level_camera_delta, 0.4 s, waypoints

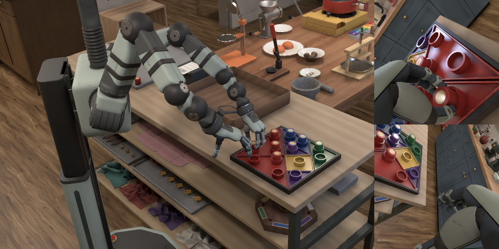R 61 836 1156, 0 100 0, 99 0 11, 81, tips 13 -10 103, 18 89 104, 3 90 105, -11 90 102. L 158 991 1416, -2 100 -3, -64 1 76, 23, tips 13 -20 105, 21 -56 106, 5 -56 105, -9 -37 47. Base. Camera 1039, -5 53 85, 100 9 0

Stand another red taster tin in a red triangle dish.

R500500500500500500500t500500500r500500500 L501500500t500501500i500499500m500499500r500500500 B500500500
